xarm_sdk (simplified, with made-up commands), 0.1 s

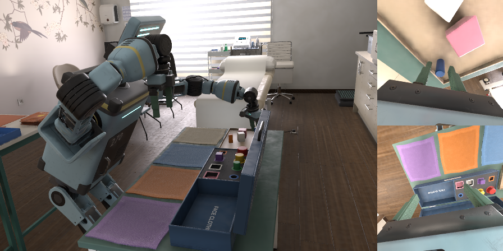R 390 -186 367, 0 0 -100, 0 100 0, 110. L 623 550 37, 13 12 -98, -67 74 0, 41. Base. Camera 796 -1159 654, -30 90 -32, 95 29 -7
right.set_servo_cartesian([390.2, -185.7, 367.2, 180.0, 0.0, -180.0])
right.set_gripper_position(850)
left.set_servo_cartesian([623.5, 550.2, 36.6, 179.8, 10.0, -137.7])
left.set_gripper_position(319)
base.move(0.0, 0.0, 0.0)

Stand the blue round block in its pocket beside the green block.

right.set_servo_cartesian([390.1, -185.6, 367.2, 179.9, 0.0, -180.0])
left.set_servo_cartesian([623.4, 550.4, 36.4, 179.8, 10.0, -137.7])
left.set_gripper_position(280)
base.move(-0.1, 0.2, 0.0)
